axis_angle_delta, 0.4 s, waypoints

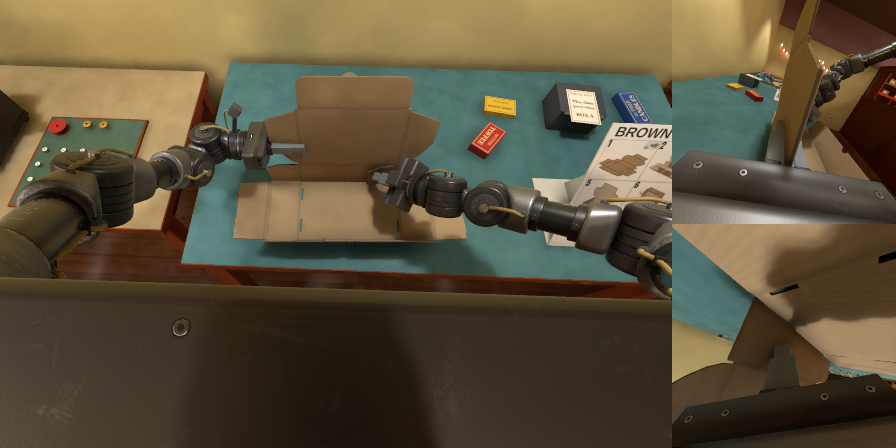R 540 -89 58, 57 55 -62, -82 39 -41, 0. L 568 102 137, 0 -100 1, -99 0 14, 3. Base. Camera 109 3 746, 40 1 -92, 4 -100 0

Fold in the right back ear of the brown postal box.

right position: -2.0 -1.1 3.0; rotation: 0.77 -0.22 0.59 0.2
left position: -0.2 -0.3 0.0; rotation: 0.56 -0.30 -0.77 0.6; gripper: 0.0
base: 0.0 0.0 0.0
